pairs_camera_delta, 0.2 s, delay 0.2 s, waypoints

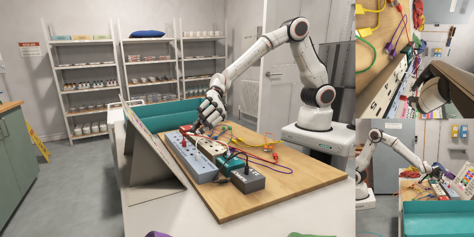R 74 48 773, -72 68 -12, 33 18 -93, 6, tips 21 47 177, 22 86 178, 9 62 104, -14 59 90, -30 55 82. Base. Camera 388, -6 -96 -29

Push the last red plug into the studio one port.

position x=+3 y=-3 z=+0 rotation rx=+0.1 ry=+0.0 rz=-0.3 grip=+1 thumb thumb_x=+0 thumb_y=+0 thumb_z=+0 index index_x=-1 index_y=-1 index_z=+0 middle middle_x=+0 middle_y=+0 middle_z=+1 ring ring_x=+0 ring_y=-1 ring_z=+3 little little_x=+0 little_y=+0 little_z=+2 | base forward=+0 left=+0 turn_left=+0.0
